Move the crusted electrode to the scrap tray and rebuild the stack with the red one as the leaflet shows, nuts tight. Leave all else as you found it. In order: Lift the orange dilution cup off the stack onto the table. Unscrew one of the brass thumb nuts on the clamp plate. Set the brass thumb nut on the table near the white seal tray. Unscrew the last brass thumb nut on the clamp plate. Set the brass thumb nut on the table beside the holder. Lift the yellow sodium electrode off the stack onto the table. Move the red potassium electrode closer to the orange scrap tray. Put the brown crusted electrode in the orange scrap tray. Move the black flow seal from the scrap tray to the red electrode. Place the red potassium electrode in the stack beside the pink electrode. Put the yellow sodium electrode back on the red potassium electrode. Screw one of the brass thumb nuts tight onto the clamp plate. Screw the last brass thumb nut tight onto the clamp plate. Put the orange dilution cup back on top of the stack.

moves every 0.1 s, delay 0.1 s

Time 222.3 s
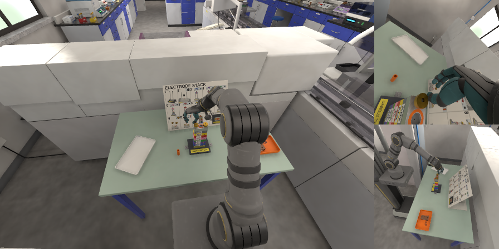C547 R507636381500600500408500538021t512527602i520561605m506562605e531556303 E492548

R506501485t499488502
R499501483t502488502
R492500485t506490502
R487500489t509495501
R484500496t510500501
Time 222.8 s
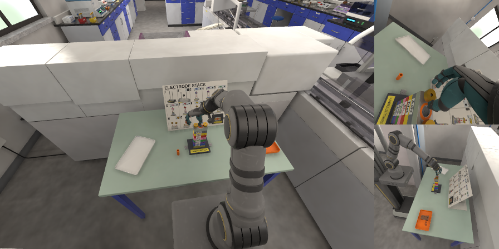C547 R508637376500600500408500538039t505510604i520561605m506562605e531553299 E492548

R483500502t509505501
R486500509t507509500
R490500513t503513500
R498500516t499514499
R505500516t495512499
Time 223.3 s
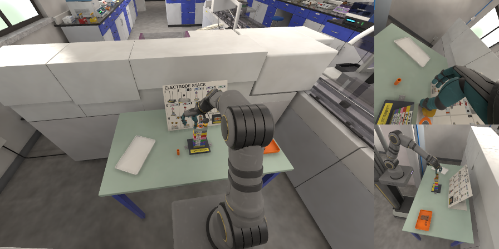C547 R503637378500600500408500538039t520510605i520561605m506562605e530554301 E492548

R512500512t494507499
R516501507t492502500
R516501500t492498500
R515501494t492494501
R511500488t494490501
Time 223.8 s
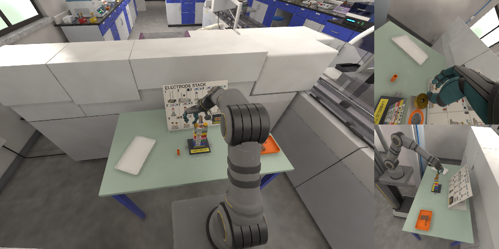C547 R507637382500600500408500538021t515527603i520561605m506562605e531556304 E492548

R507500484t498487502
R499500484t502486502
R493500485t506488502
R486500489t510493501
R484500495t511499501
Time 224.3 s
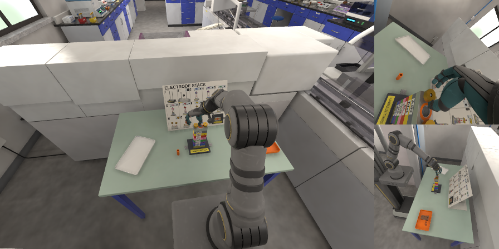C547 R508637376500600500408500538039t505510604i520561605m506562605e532553299 E492548

R484500503t510505501
R486500509t507509500
R492500513t503512500
R497500515t499514499
R505500515t496512499
